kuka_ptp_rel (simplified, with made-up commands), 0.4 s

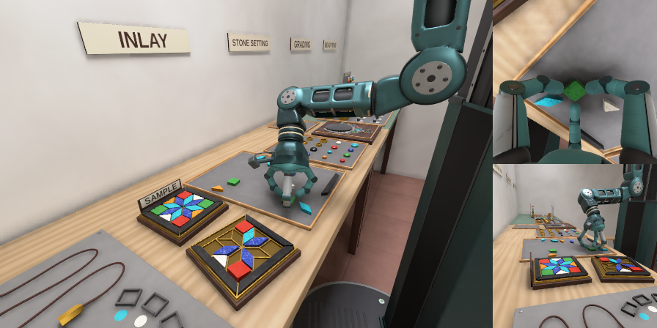R joints 17 -14 98 38 -97 72, 275 12 13, 0 0 -100, 3 -100 0, 38, tips 0 -28 136, 23 13 137, -24 14 137. Torso joints 811. Base. Camera 226 534 352, 27 -87 -41, -96 -27 -5

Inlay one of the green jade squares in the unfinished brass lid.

PTP_REL {A1 -0.09, A2 0.11, A3 -0.75, A4 -0.03, A5 0.56, A6 -0.33}
GRIP(27.8)
SET_thumb({thumb_x 0.0, thumb_y 5.9, thumb_z 0.7})
SET_index({index_x -2.8, index_y -0.9, index_z 0.1})
SET_middle({middle_x 3.0, middle_y -0.4, middle_z 0.0})
